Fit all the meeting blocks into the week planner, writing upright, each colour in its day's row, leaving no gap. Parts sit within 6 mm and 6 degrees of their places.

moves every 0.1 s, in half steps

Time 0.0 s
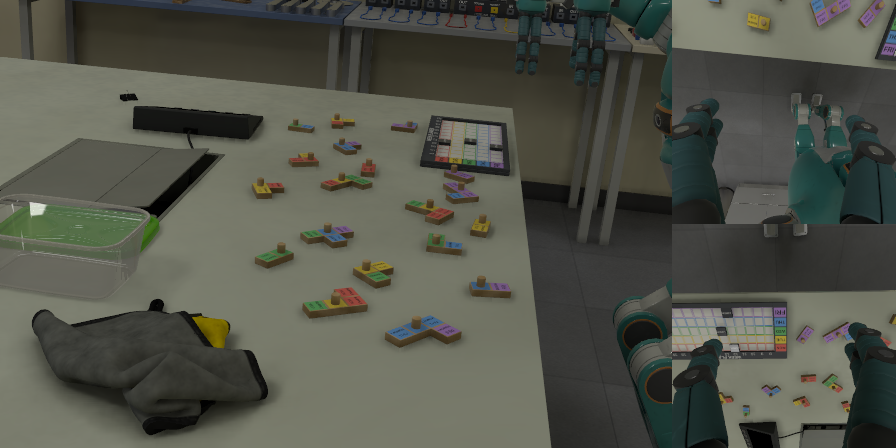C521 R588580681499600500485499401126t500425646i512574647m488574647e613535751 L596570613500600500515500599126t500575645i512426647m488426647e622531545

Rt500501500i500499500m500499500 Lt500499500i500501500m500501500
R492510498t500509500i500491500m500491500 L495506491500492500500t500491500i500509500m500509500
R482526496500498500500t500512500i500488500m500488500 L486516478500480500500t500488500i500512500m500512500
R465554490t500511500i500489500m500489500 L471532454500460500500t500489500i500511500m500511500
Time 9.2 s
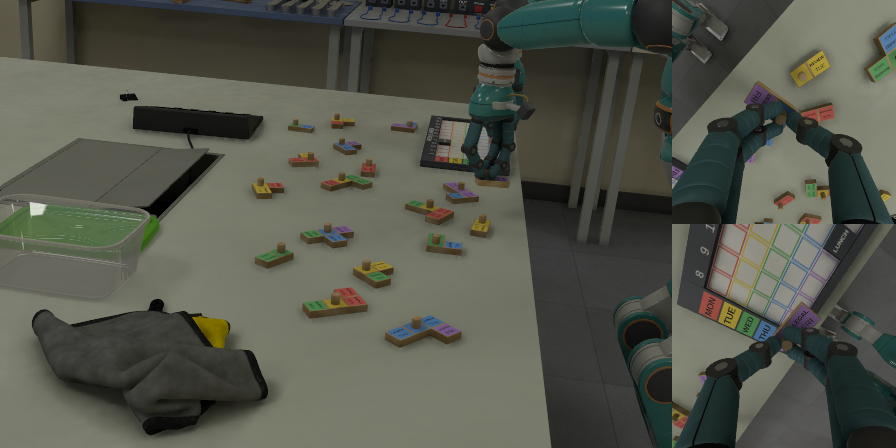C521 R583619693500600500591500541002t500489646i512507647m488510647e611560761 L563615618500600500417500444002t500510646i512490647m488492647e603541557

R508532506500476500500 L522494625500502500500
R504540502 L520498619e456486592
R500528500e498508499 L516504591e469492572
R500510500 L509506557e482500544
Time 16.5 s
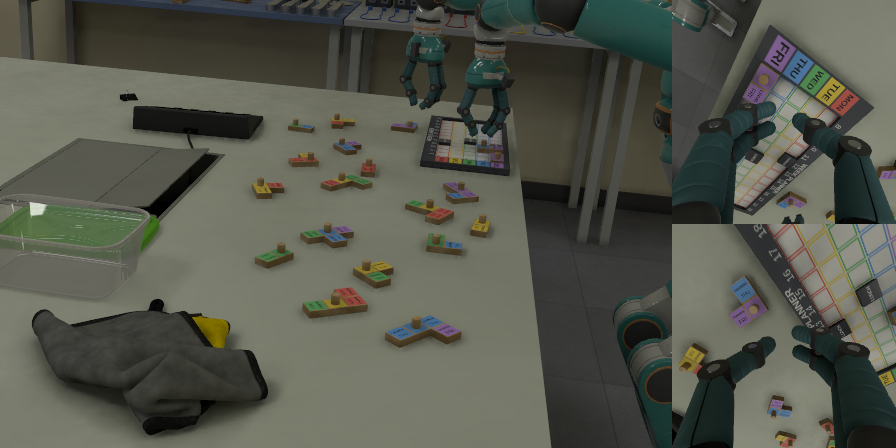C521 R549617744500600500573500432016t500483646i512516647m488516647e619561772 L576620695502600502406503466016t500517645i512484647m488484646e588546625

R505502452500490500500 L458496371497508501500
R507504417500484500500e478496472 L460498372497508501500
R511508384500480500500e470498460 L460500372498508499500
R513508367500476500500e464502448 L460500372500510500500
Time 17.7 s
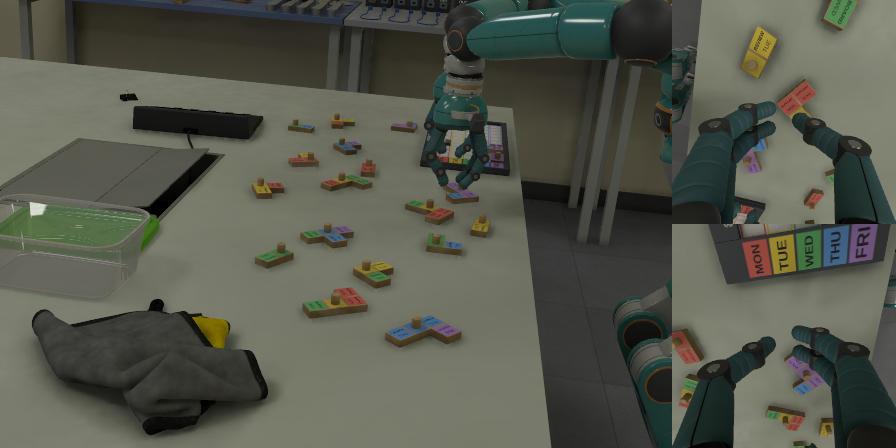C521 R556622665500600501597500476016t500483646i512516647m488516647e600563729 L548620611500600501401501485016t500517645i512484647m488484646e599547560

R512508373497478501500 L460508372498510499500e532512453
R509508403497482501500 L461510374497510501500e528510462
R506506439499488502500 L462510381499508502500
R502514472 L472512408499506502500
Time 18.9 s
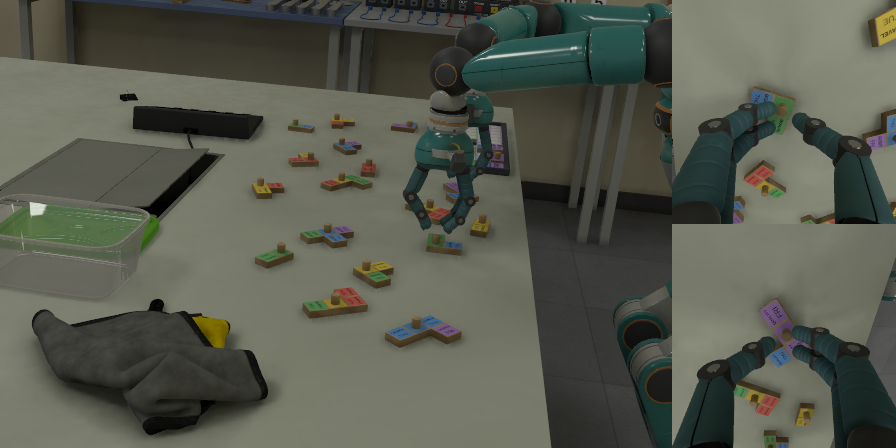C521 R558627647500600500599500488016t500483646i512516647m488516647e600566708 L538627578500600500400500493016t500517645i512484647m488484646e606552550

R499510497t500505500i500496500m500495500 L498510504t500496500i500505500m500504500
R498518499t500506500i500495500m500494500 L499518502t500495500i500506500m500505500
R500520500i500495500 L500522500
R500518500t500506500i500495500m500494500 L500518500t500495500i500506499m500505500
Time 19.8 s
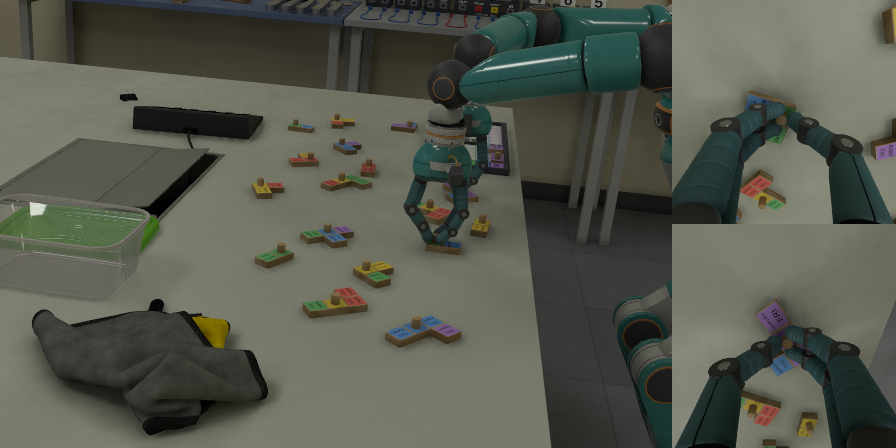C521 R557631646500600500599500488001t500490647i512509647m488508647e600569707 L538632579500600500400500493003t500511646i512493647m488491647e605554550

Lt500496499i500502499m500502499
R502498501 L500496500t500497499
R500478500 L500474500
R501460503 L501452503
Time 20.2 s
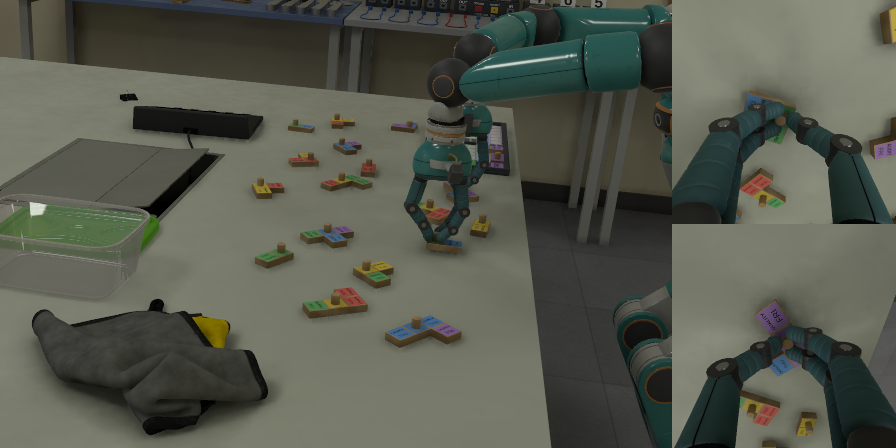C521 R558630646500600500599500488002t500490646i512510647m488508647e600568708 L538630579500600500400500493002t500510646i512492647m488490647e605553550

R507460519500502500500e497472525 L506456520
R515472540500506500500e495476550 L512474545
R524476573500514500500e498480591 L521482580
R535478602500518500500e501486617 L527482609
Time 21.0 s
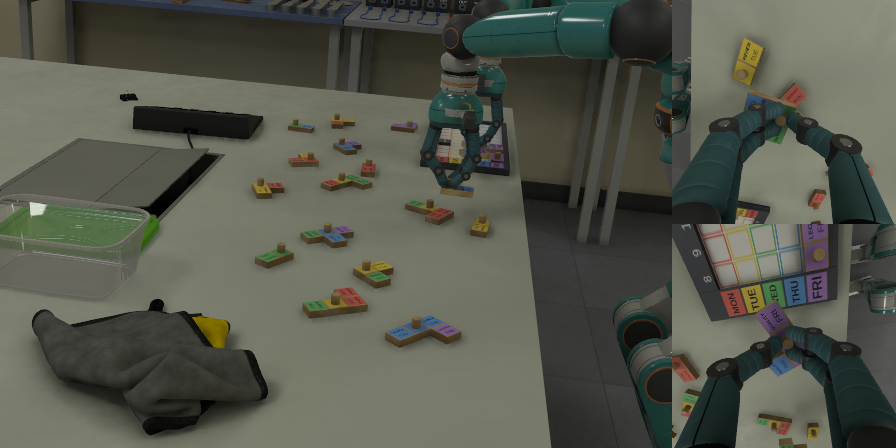C521 R570619680499600500595501468002t500490645i512510647m488508647e604560746 L548619615500600500400500492002t500510646i512492647m488490647e598546562

R541492613501520498500e550490607 L532490622e465490567
R541494613501520498500e559490602 L534490623e467492573
R541496613500520500500e567490599 L534490623e470488581
R541498613500520500500e575490591 L532490622
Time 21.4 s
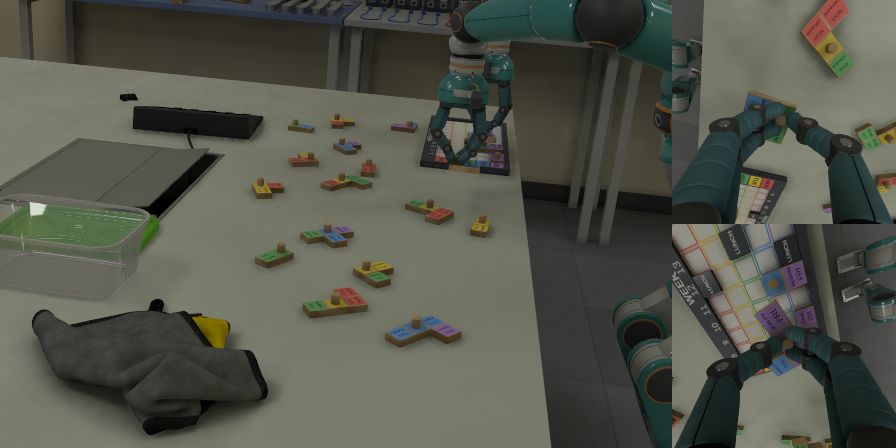C521 R579618705499600500589500454002t500490645i512510647m488508647e617558770 L555617642500600500400500492002t500510646i512492647m488490647e591544578

R541498611501520498500e581490583 L532490622
R541500611501520498500e587488575 L533492621
R541504613501520498500 L533496621500498500500
R539510608501518498500 L532494622
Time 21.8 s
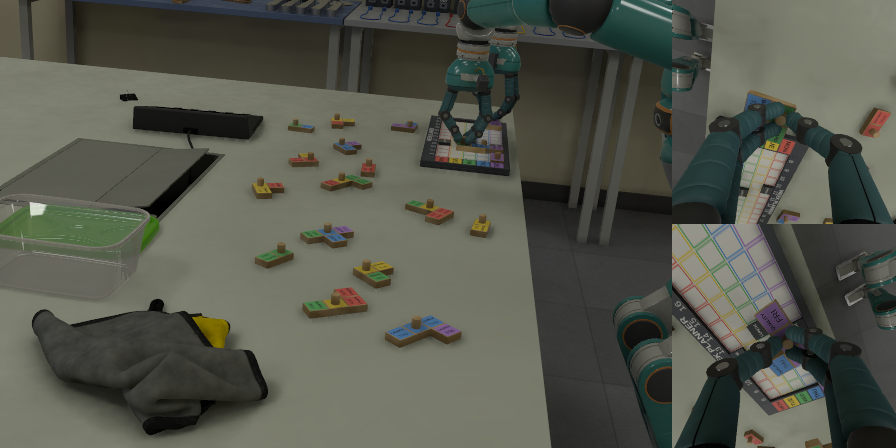C521 R588618730500600500580500440002t500490645i512510647m488508647e636556787 L563615669500600500400500491002t500510646i512492647m488490647e587543600

R531516582500514500500 L534498623
R521520551500510500500 L533500616
R509534524 L524504588
R501544507 L514506557
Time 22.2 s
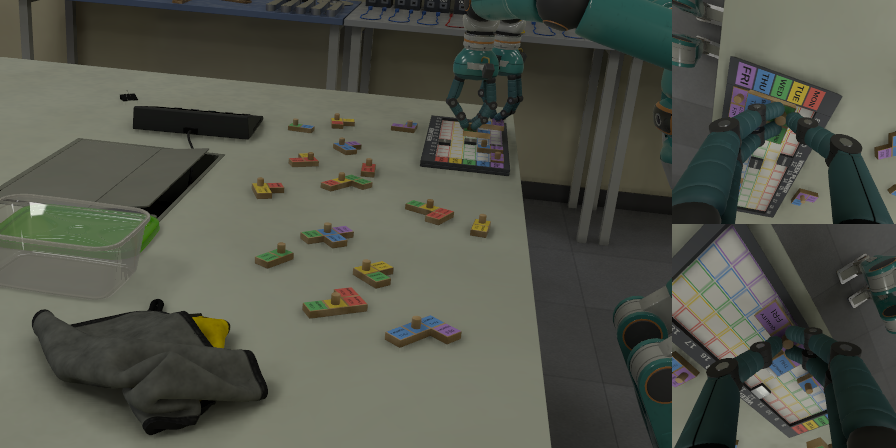C521 R593623743500600500575500434002t500490645i512510647m488508647e648556793 L569615693501600499400500491002t500510646i512492647m488490647e588545622

R498530499 L505506527
R498510499 L501502507
hold
hold
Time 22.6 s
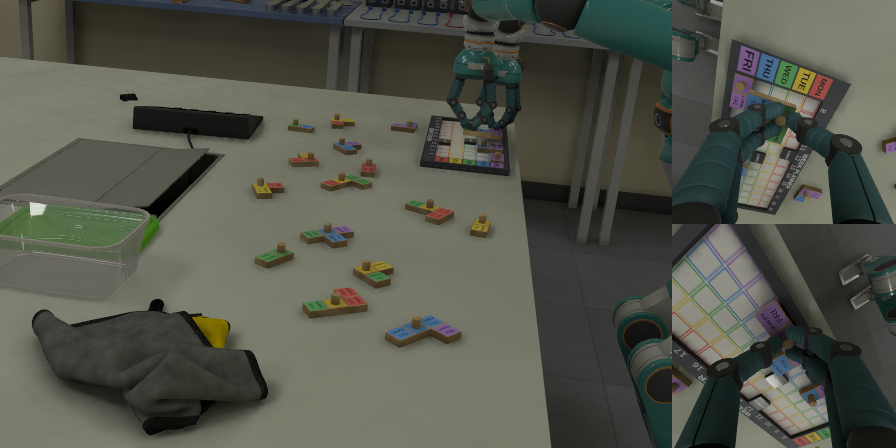C521 R593627743500600500576500434002t500490645i512510647m488508647e647558793 L570616697500600500400500491002t500510646i512492647m488490647e589546625

hold
R500500500496500498500
R500502500495502496500
R500506500
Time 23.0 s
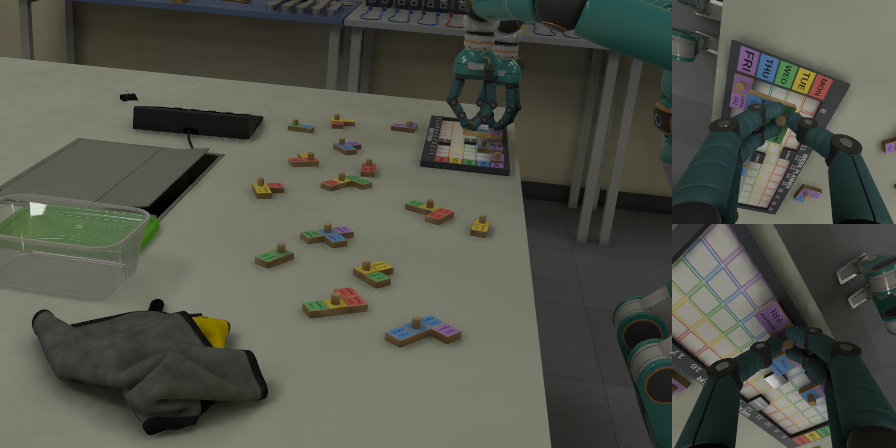C521 R593627743502600498575498434002t500490645i512510647m488508647e647558793 L570616697500600500400500491002t500510646i512492647m488490647e588546625

R500510500
R501512498
R502510496
R503506499
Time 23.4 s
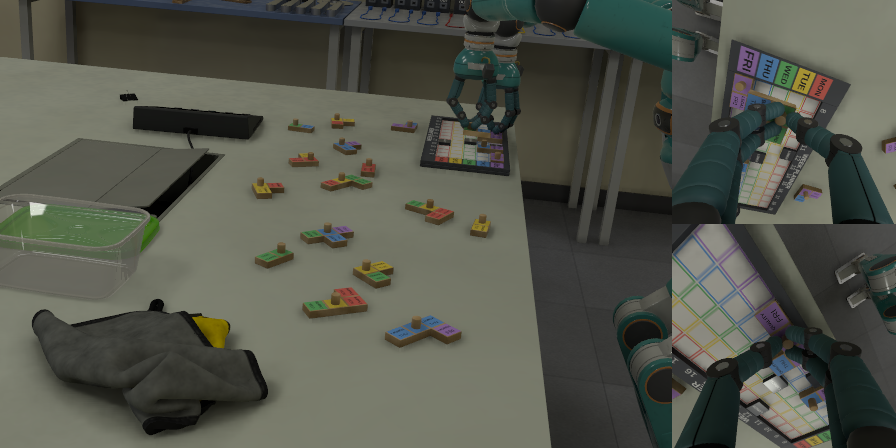C521 R593629743502600498575497434002t500490645i512510647m488508647e647559793 L570616697500600500400500491002t500510646i512492647m488490647e588546625

hold
hold
hold
R501502498t500501500 L504540500
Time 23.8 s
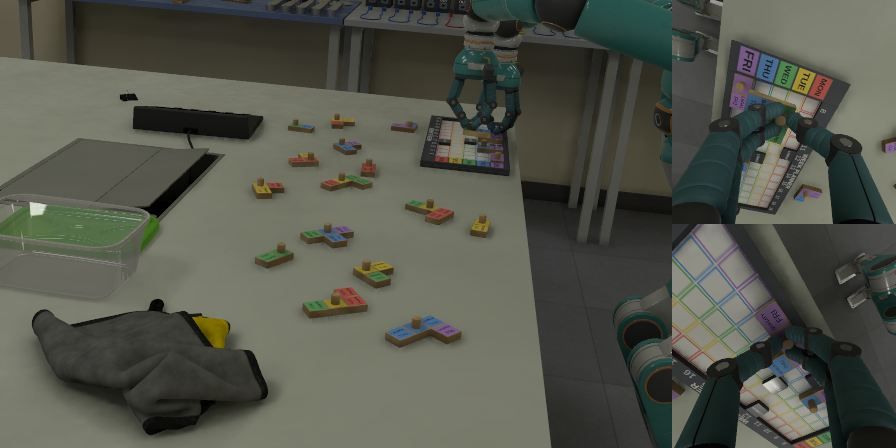C521 R593630743502600498575497434002t500490645i512510647m488508647e647559793 L570616697500600500400500491002t500510646i512492647m488490647e588546625

Rt500501500i500499500m500499500 L507574499499502502500
Rt500499500i500502500m500502500 L505556498
Rt500497500i500503500m500503500 L502516501502502501500
R500498500t500496500i500505500m500505500
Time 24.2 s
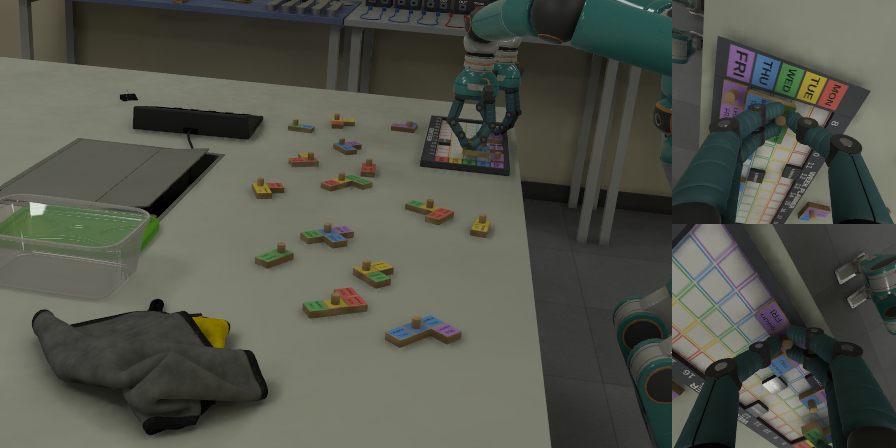C521 R593630742502600498575497434005t500488646i512511647m488510647e647559793 L571626697500600500400500492002t500510646i512492647m488490647e587551625

R500492500t500494500i500507500m500508500 L500500500
R500472500t500495500i500504500m500506500
R500450500
R500430500501500503500m500501500e508468497
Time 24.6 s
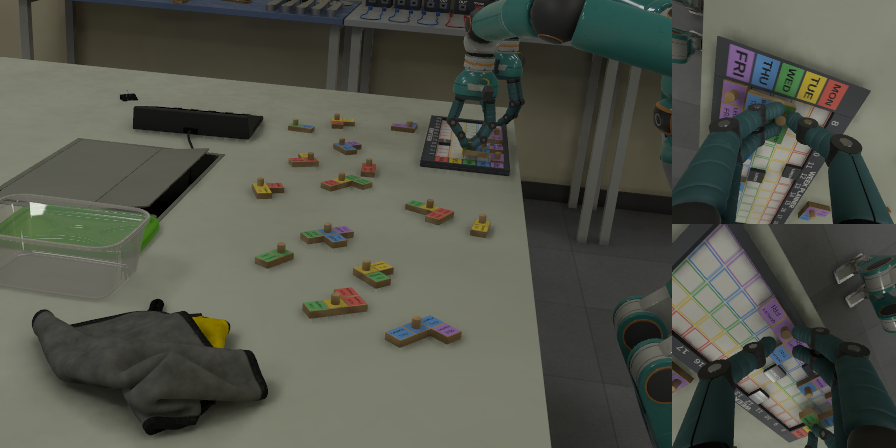C521 R593624742502600498575497434016t500483646i512516647m488516647e648557793 L571626697500600500400500492002t500510646i512492647m488490647e587551625

R500424500505500504500
R500450500
R500484500
hold
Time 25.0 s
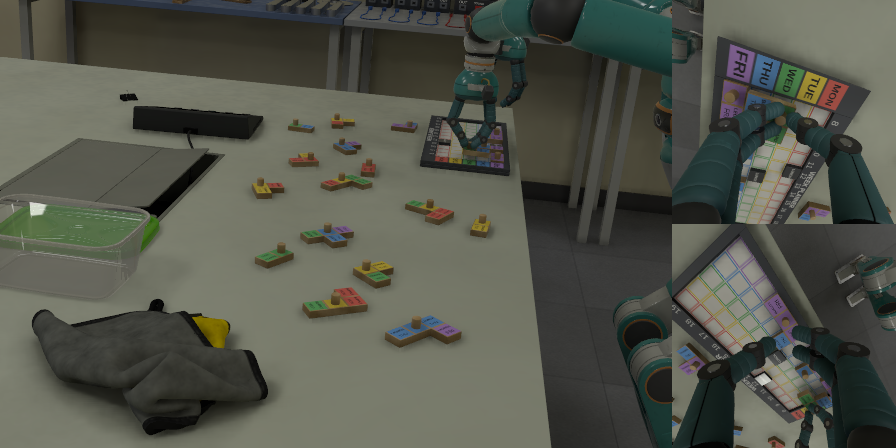C521 R594613742500600500575500434016t500483646i512516647m488516647e649552793 L571626697500600500400500492002t500510646i512492647m488490647e587551625

hold
hold
L500500500501498498500
R500500500 L500502500500496496500
L501504498500496496500
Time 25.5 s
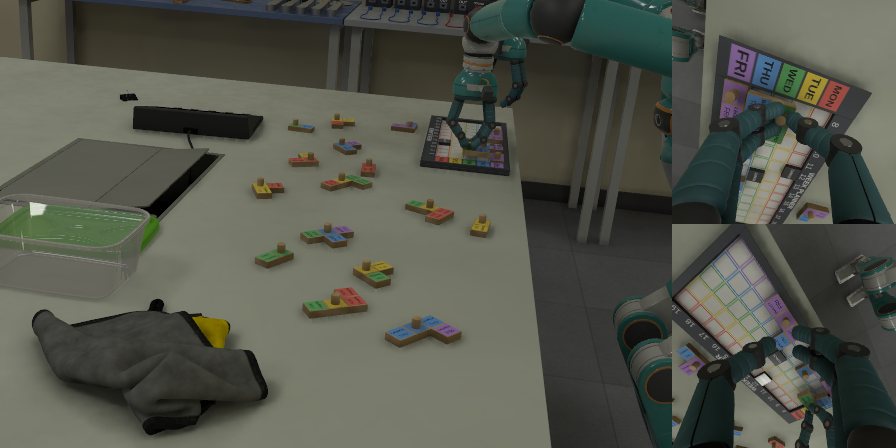C521 R593613742500600500575500434016t500483646i512516647m488516647e649552793 L571626697502600500400502491002t500510646i512492647m488490647e587551625

L502504501
L500504500
L500508500
L500510500
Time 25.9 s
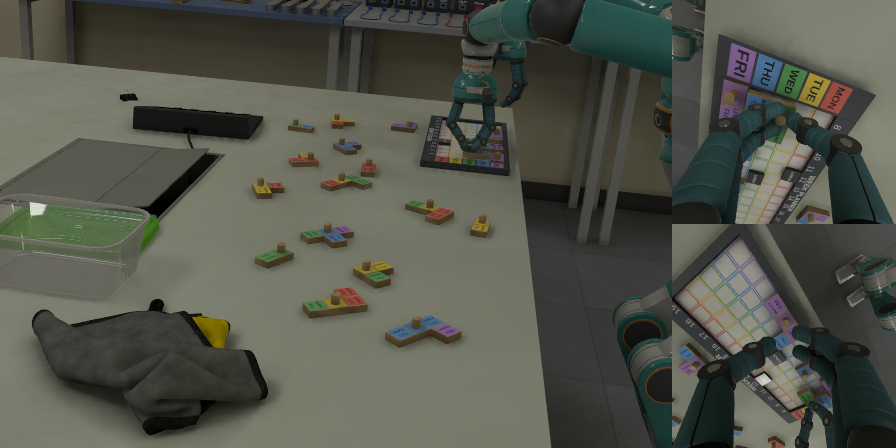C521 R593613742500600500575500434016t500483646i512516647m488516647e649552793 L571628697502600500401502490002t500510646i512492647m488490647e587552625

L500510500
L501510498
L500510496
L499506497
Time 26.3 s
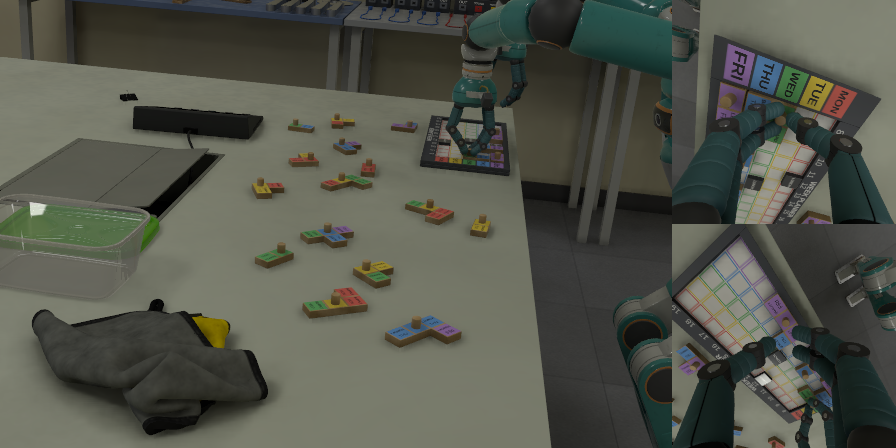C521 R593613742500600500575500434016t500483646i512516647m488516647e649552793 L571630696502600500401502490002t500510646i512492647m488490647e587553625

hold
hold
Lt500498499i500501499
L502500501t500502500i500497500m500499500
Lt500506500i500493500m500495500
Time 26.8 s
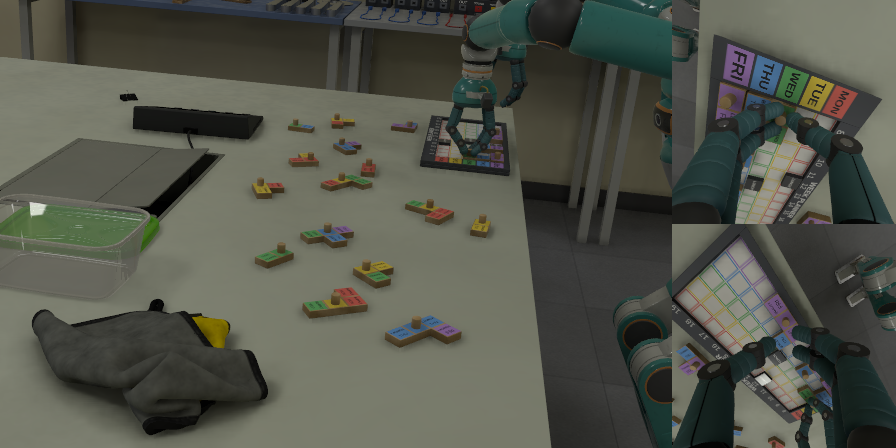C521 R593613742500600500575500434016t500483646i512516647m488516647e649552793 L571630696502600500401502490004t500511645i512491646m488490647e587554625

Lt500507500i500492500m500494500
Li500493500m500494500
Li500497500m500497500
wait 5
L500498500
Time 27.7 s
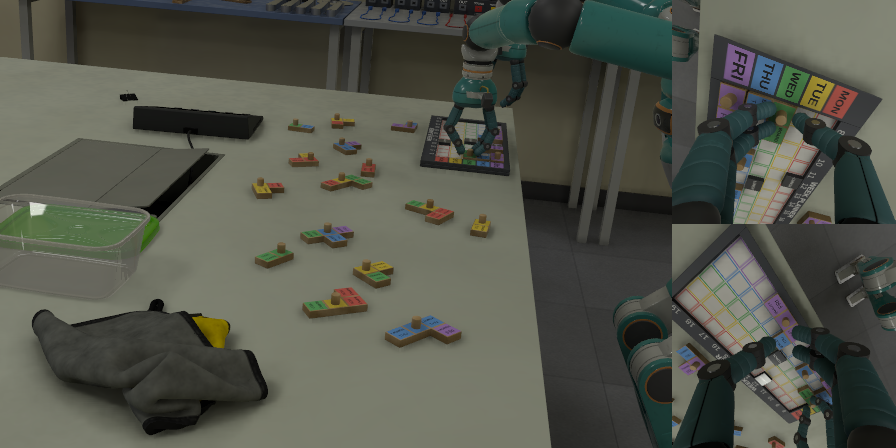C521 R593613742500600500575500434016t500483646i512516647m488516647e649552793 L571630696502600500401502490016t500517645i512484646m488484647e587554625

L500480500
L500454500
L501434498
L502424501498500504500
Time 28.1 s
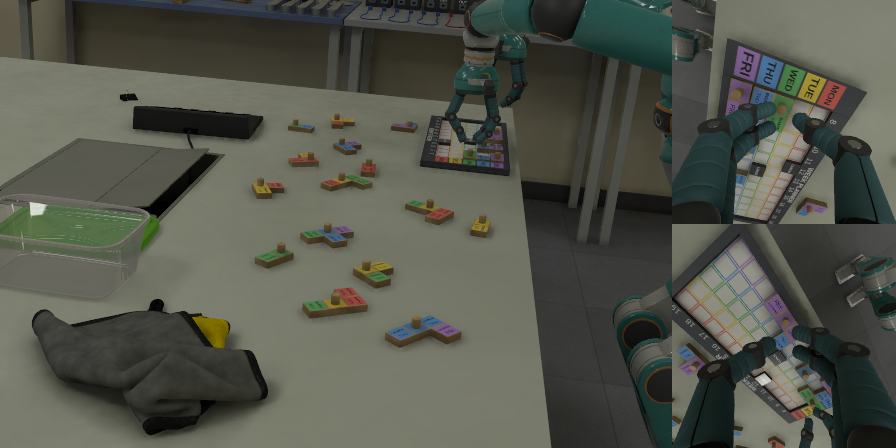C521 R593613742500600500575500434016t500483646i512516647m488516647e649552793 L572621696502600501401502490016t500517645i512484646m488484647e587549624

L500440500
L500472500
hold
hold
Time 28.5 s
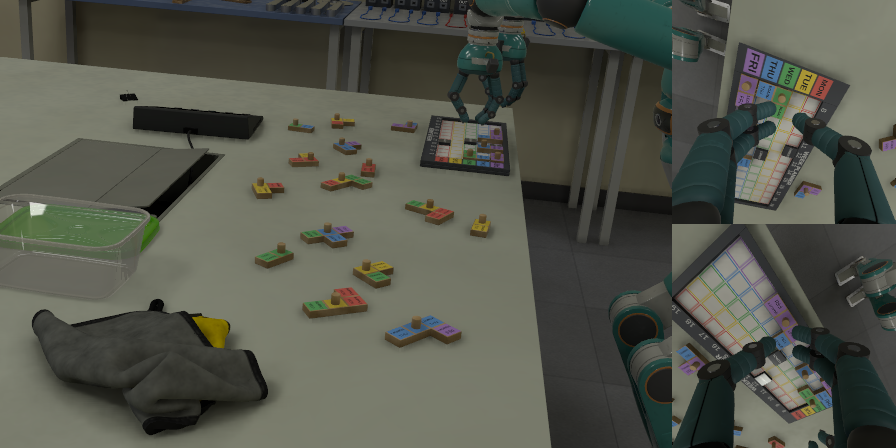C521 R593613742500600500575500434016t500483646i512516647m488516647e649552793 L571613696500600500400500490016t500517645i512484646m488484647e589545624

hold
B502501500
B509506499
B518512498
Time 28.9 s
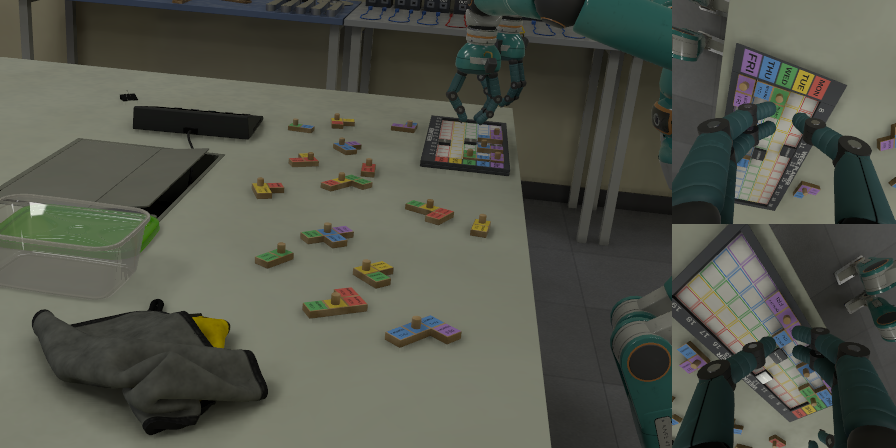C521 R592613742500600499575500434016t500483646i512516647m488516647e647552792 L570613696500600500400500490016t500517645i512484646m488484647e587545624

B528518497
B536523497
B543527496
B548530495
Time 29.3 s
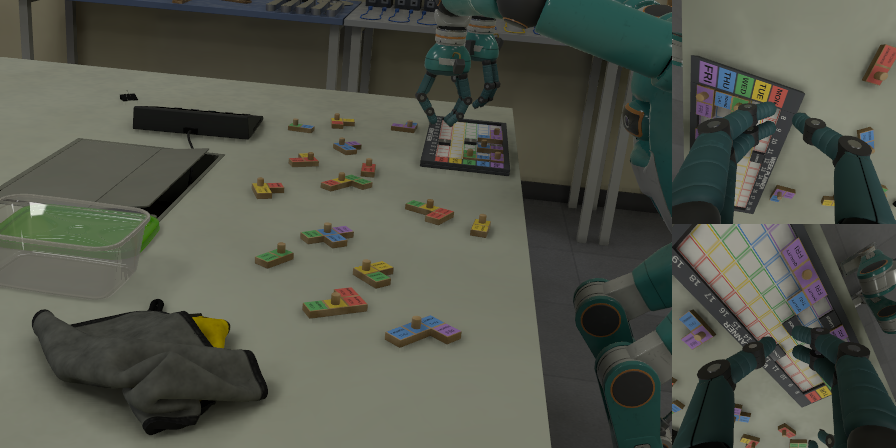C521 R574613735500600500574500433016t500483646i512516647m488516647e632552785 L552613689500600500400500491016t500517645i512484646m488484647e571545617

B551533495
B554534495
B554534494
B553533494
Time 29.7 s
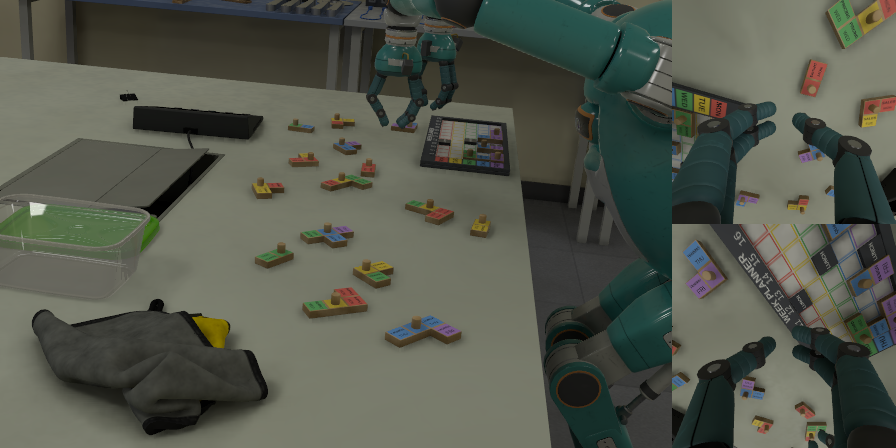C521 R550613725500600500573500432016t500483646i512516647m488516647e609552775 L526613680500600500400500493016t500517645i512484646m488484647e545545608

B550532495
B545529496
B539525496
B532520497
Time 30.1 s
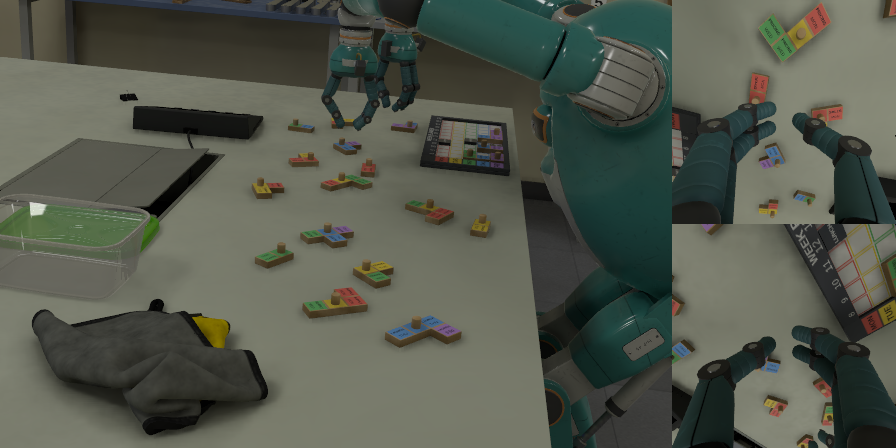C521 R530613718500600500572500431016t500483646i512516647m488516647e589552766 L506613672500600500400500494016t500517645i512484646m488484647e522545600

B523515498
B514509499
hold
hold
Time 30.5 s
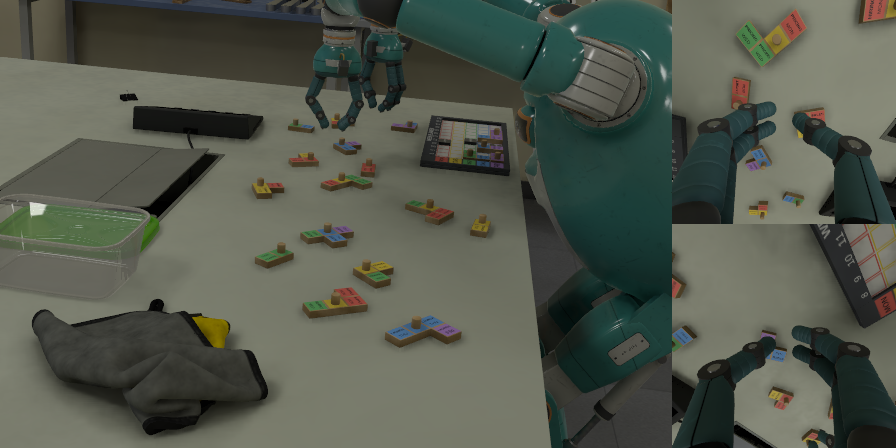C521 R524613716500600500572500430016t500483646i512516647m488516647e582552763 L500613671500600500400500495016t500517645i512484646m488484647e514545598

R500500504500502500500 L500502504500502500500 B500500500
R483504512500516500500 L480520519500516500500
R461510524500532500500 L458540538500530500500
R433518546500558500500 L453548549500538500500
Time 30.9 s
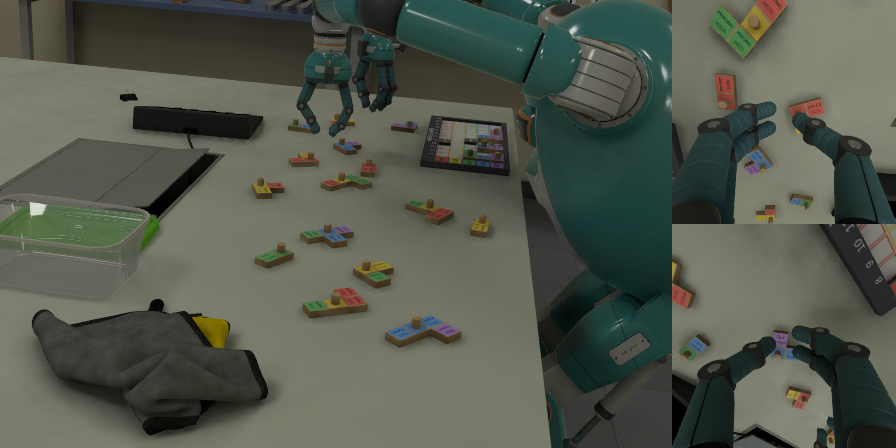C521 R518615720500600500558500419016t500483646i512516647m488516647e580553763 L495619676501600500400501510016t500517645i512484646m488484647e515550603

R411524565500584500500 L459546547501536503500
R399526572500594500500 L474540528501522503500
R396526573502596501500e444516472 L491530509
R396526573502596501500 L497514501
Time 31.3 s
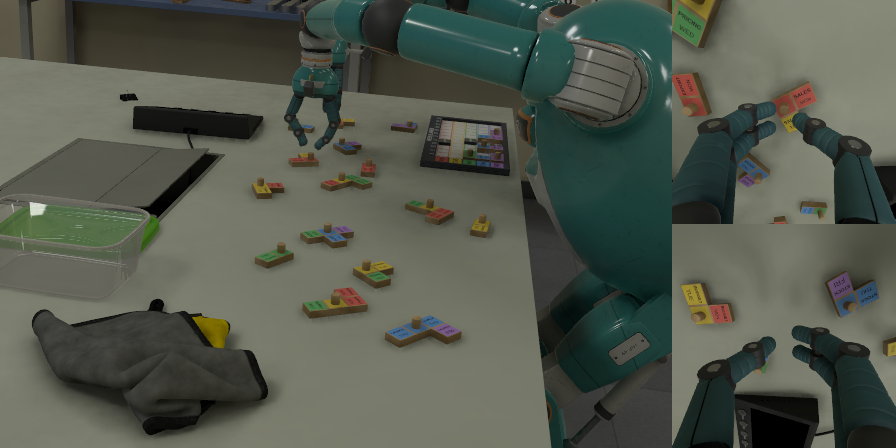C521 R499620734501600499501499400016t500483646i512516647m488516647e569558758 L490626681500600500403500523016t500517645i512484646m488484647e517558612

R400522569502590501500 L500504500
R425520554502570501500 L500500500500500500500
R451514535502546501500
R476516518502522501500
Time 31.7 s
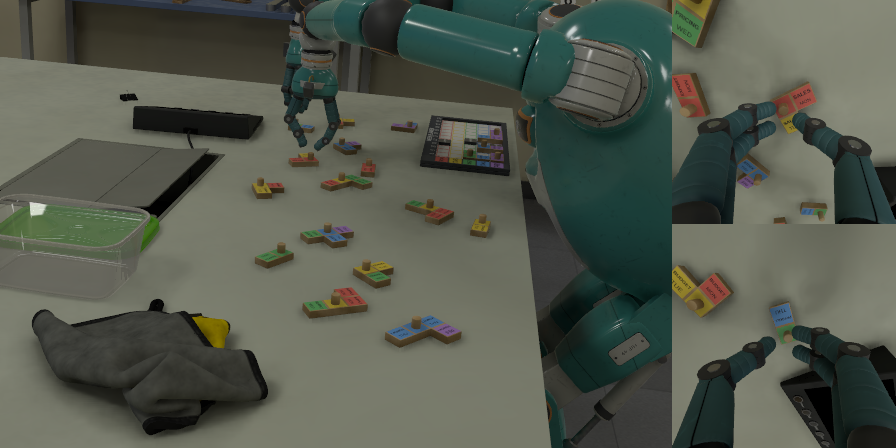C521 R482624746501600499448500414016t500483646i512516647m488516647e557562750 L490627681500600500403500524016t500517645i512484646m488484647e517558612

R491520505
R498516499501500503500
hold
hold
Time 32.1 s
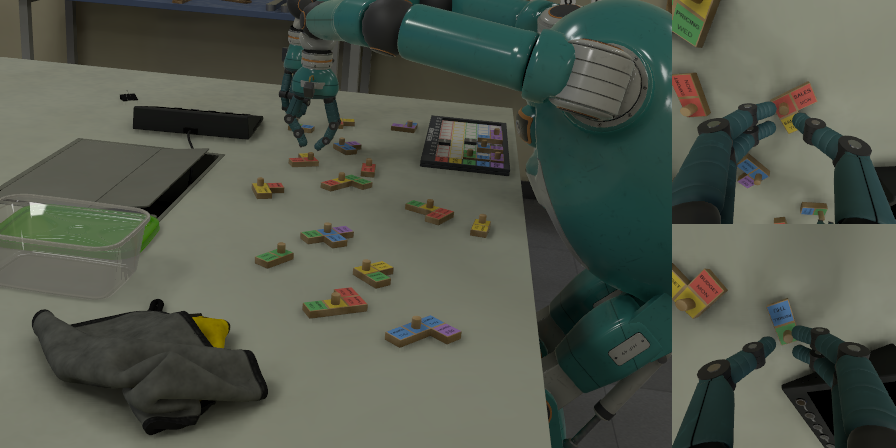C521 R482627746500600500448500415016t500483646i512516647m488516647e556564749 L490627681500600500403500524016t500517645i512484646m488484647e517558612

hold
R497504501 L499504502
R495510502t500505500i500496500m500496500 L497510503t500496500i500504500m500504500
R495516502t500506500i500495500m500495500 L497518501t500495500m500505500
R497520501i500495500m500495500 L500522500t500495500i500505500m500505500
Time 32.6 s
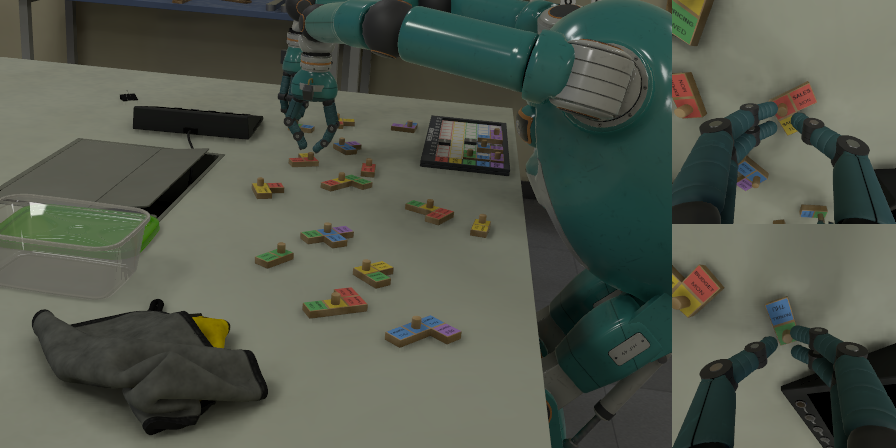C521 R481629747500600500448500415011t500486646i512514647m488514647e555565749 L490629682500600500403500523011t500515645i512486646m488487647e517560613

R500518500t500506500i500495500m500495500 L500520500t500495500i500505500m500505500
R500510500t500506500i500495500m500495500 L500514500t500495500i500505500m500505500
R500504500t500506500i500495500m500495500 Lt500495500i500502500m500505500
Rt500502499i500498499m500498499 Lt500501500i500499500m500503500
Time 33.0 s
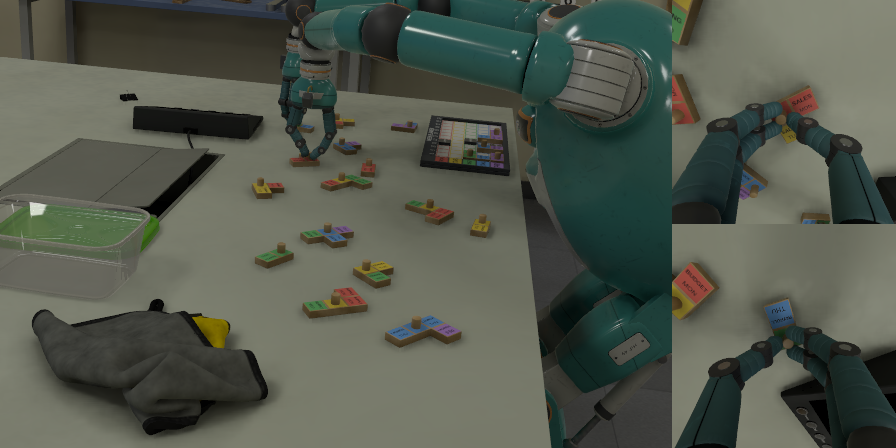C521 R481631747500600500448500415001t500491647i512510647m488509647e555566749 L490632682500600500403500523002t500510646i512490647m488491647e517561613

Lt500498499i500501499m500501499
Li500502499
R500502500 Lt500496499i500503500m500501499
R500498500 L500496500i500503500
R500480500 L500474500m500502499
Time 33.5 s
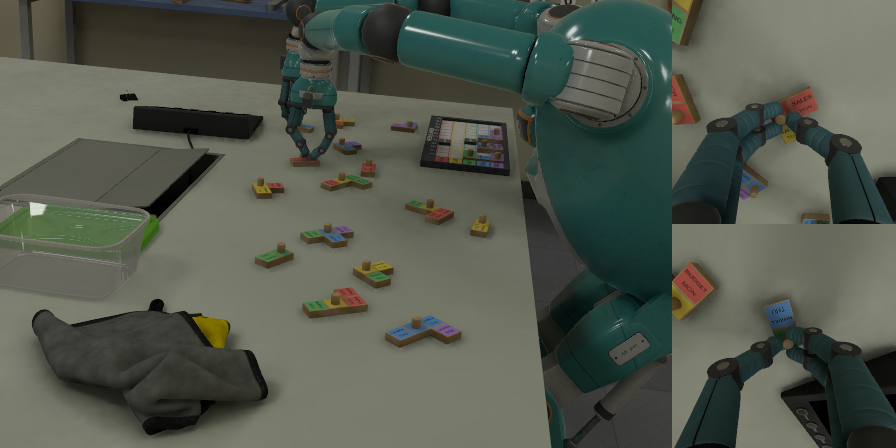C521 R481631747500600500448500415002t500490646i512510647m488509647e555566749 L490632682500600500403500523002t500510646i512490647m488491647e517561613

R502460501 L502452501500502500500i500503499
R521460503e519470515 L517454506500514500500
R544470509 L537470510500532500500
R578476516500498500500 L566476519500558500500
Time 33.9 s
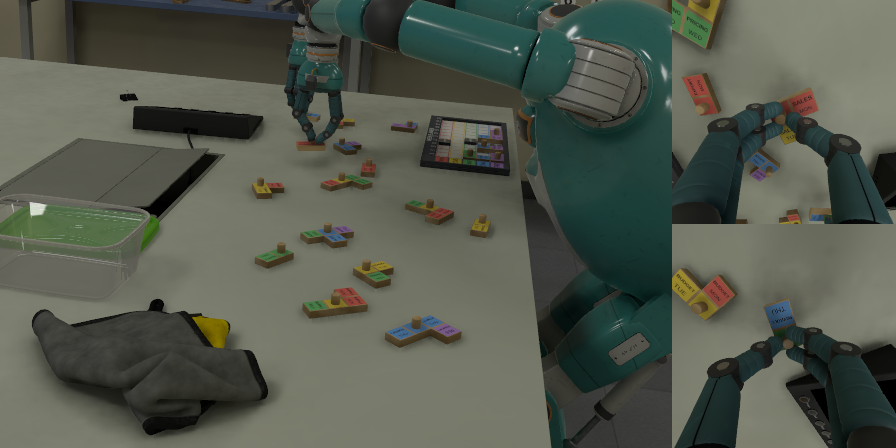C521 R485624747500600500448500415002t500490646i512510647m488510647e560561752 L494623683500600500406500535002t500510646i512490647m488492646e517556612

R607478521 L591476526500580500500
R621480525501498498500 L605476530498588499500
R623484524499496497500 L606480529498590499500
R622488523498496499500 L603484530499590497500
